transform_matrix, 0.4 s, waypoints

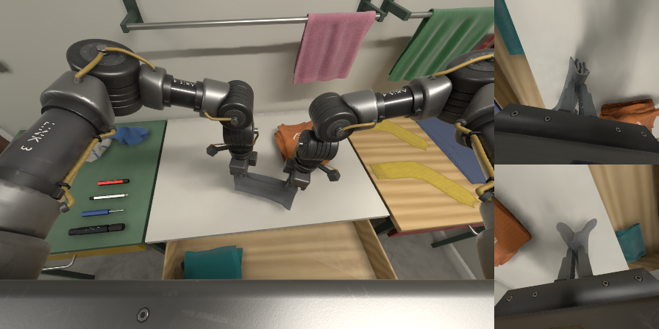R 443 -141 1005, 8 12 -99, -97 22 -5, 8. L 482 12 1006, 5 -4 -100, 97 -22 5, 9. Base. Head 0 54. Camera 123 0 1558, 58 0 -81, 0 -100 0
right matrix: -0.211 -0.974 0.076 0.443 -0.968 0.220 0.122 -0.141 -0.136 -0.047 -0.990 1.005; gripper: 0.008
left matrix: 0.220 0.974 0.046 0.482 0.975 -0.218 -0.041 0.012 -0.029 0.054 -0.998 1.006; gripper: 0.009
base: 0.000 0.000 0.000
head: 0.000 0.950

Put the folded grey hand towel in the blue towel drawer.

right matrix: 0.118 -0.989 0.088 0.436 -0.988 -0.108 0.108 -0.187 -0.098 -0.100 -0.990 1.002; gripper: 0.005
left matrix: -0.102 0.988 0.112 0.419 0.991 0.111 -0.072 -0.030 -0.084 0.103 -0.991 1.003; gripper: 0.006
